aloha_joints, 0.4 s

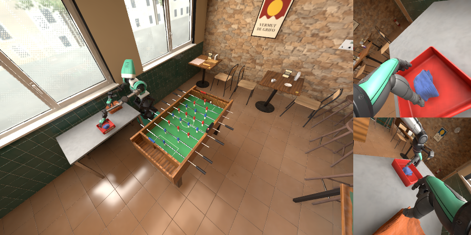R joints 42 31 -40 110 42 -66 10, 530 -34 154, 16 13 -98, 75 63 21, 41, tips 15 8 125, 15 85 126, 6 44 75, -10 40 66, -21 39 59. L joints 80 2 -41 12 31 -45 15, 763 184 88, 3 -1 -100, -100 -8 -3, 96, tips 15 12 123, 21 -106 124, 4 -106 125, -12 -107 122, -28 -104 102. Torso joints 260. Base. Camera 635 1816 1436, -41 -53 -74, -74 67 -6
[1.399, 0.028, -0.716, 0.215, 0.538, -0.794, 0.269, 1.00, 0.015, 0.012, 0.123, 0.021, -0.106, 0.124, 0.004, -0.106, 0.125, -0.012, -0.107, 0.122, -0.028, -0.104, 0.102, 0.740, 0.543, -0.695, 1.925, 0.731, -1.150, 0.171, 0.43, 0.015, 0.008, 0.125, 0.015, 0.085, 0.126, 0.006, 0.044, 0.075, -0.010, 0.040, 0.066, -0.021, 0.039, 0.059, 0.260, 0.000, 0.000, 0.000]

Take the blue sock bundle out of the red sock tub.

[1.309, 0.085, -0.592, 0.444, 0.391, -0.898, 0.312, 1.00, 0.015, 0.011, 0.123, 0.021, -0.106, 0.124, 0.004, -0.106, 0.125, -0.012, -0.106, 0.122, -0.028, -0.104, 0.102, 0.786, 0.540, -0.673, 1.962, 0.747, -1.209, 0.188, 0.43, 0.015, 0.008, 0.125, 0.015, 0.085, 0.126, 0.006, 0.043, 0.075, -0.010, 0.040, 0.066, -0.021, 0.039, 0.059, 0.241, 0.000, 0.000, 0.000]
